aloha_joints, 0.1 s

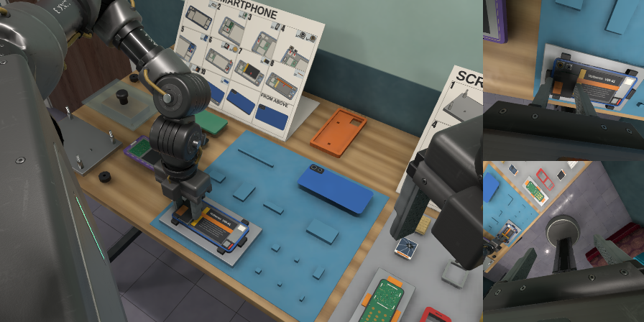R joints 129 17 -85 120 -84 40 -163, 374 -96 482, 0 0 -100, 0 -100 0, 110. L joints 71 66 -116 124 -55 -30 -10, 296 400 36, 0 0 -100, 49 -87 0, 41. Torso joints 831. Base. Camera 162 -170 787, 29 62 -73, 90 -43 -1
[1.239, 1.157, -2.031, 2.169, -0.967, -0.517, -0.178, 0.38, 2.252, 0.301, -1.481, 2.100, -1.461, 0.706, -2.843, 1.00, 0.831, 0.000, 0.000, 0.000]

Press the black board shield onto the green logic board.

[1.234, 1.155, -2.031, 2.162, -0.961, -0.518, -0.192, 0.36, 2.252, 0.301, -1.481, 2.099, -1.461, 0.706, -2.843, 1.00, 0.831, 0.000, 0.000, 0.000]
